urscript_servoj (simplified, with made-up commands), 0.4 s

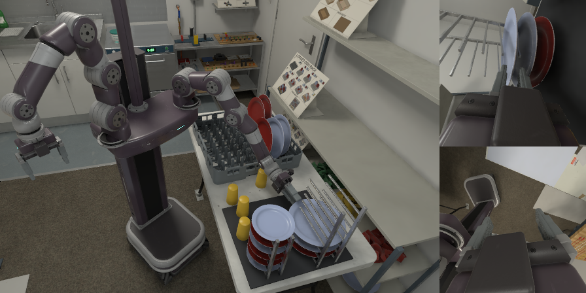R joints 76 -8 13 122 0 52 -75, 128 -446 439, 0 -1 -100, 0 -100 1, 94. L joints 19 77 56 16 -42 -52 -69, 668 268 128, 94 -24 -22, -21 5 -98, 26. Torso joints 805. Base. Camera 955 -538 1083, -52 56 -65, 72 70 3
right: servoj([1.3181, -0.1375, 0.2336, 2.1280, -0.0018, 0.9114, -1.3176])
right: rq_move(0)
left: servoj([0.3258, 1.3403, 0.9706, 0.2878, -0.7387, -0.9148, -1.2058])
left: rq_move(184)
set_torso([0.805])
set_base([0.000, 0.000, 0.0000])

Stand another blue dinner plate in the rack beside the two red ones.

right: servoj([1.3186, -0.1328, 0.2238, 2.1330, -0.0022, 0.9119, -1.3178])
left: servoj([0.3013, 1.4255, 0.8421, 0.2965, -0.7273, -0.8764, -1.1888])
